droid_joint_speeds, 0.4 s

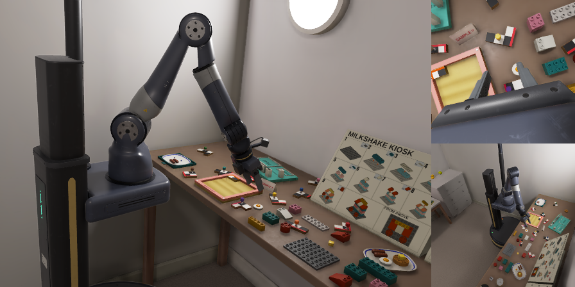R joints 40 35 114 -110 -14 -98, 416 -233 79, 47 -9 -88, -16 -99 2, 56. Torso joints 472. Base. Camera -535 -1084 609, 63 71 -30, 76 -64 8

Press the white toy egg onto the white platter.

[0.17, 0.18, -0.18, -0.16, -0.06, 0.07, 0.49, 0.000, 0.000, 0.000, 0.000]
